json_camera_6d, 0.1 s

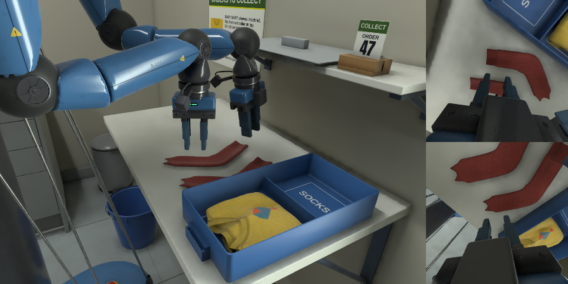R -42 3 714, -1 90 44, 100 2 -2, 29. L 102 -36 798, 14 86 49, -62 46 -64, 30. Base. Camera 1257, 1 -90 -44
{"right": {"position": [-0.042, 0.003, 0.714], "rotation": [0.029, -0.441, 0.897, 1.000, 0.018, -0.024], "gripper": 0.029}, "left": {"position": [0.102, -0.036, 0.798], "rotation": [0.772, 0.216, -0.598, -0.621, 0.457, -0.637], "gripper": 0.030}, "base": [0.000, 0.000, 0.000]}

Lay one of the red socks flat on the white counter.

{"right": {"position": [-0.048, 0.000, 0.720], "rotation": [-0.013, -0.440, 0.898, 1.000, 0.008, 0.018], "gripper": 0.029}, "left": {"position": [0.107, -0.034, 0.795], "rotation": [0.783, 0.206, -0.587, -0.607, 0.455, -0.651], "gripper": 0.030}, "base": [0.000, 0.000, 0.000]}
